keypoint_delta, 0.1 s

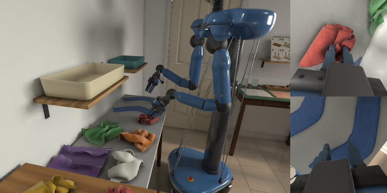R 40 478 1424, -45 85 -29, -53 1 85, 44. L 37 538 1047, -69 72 -10, -72 -69 3, 20. Base. Camera 577, 1 35 94, 100 -2 0

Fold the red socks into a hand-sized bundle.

L507500499496497500503504500 B500500500
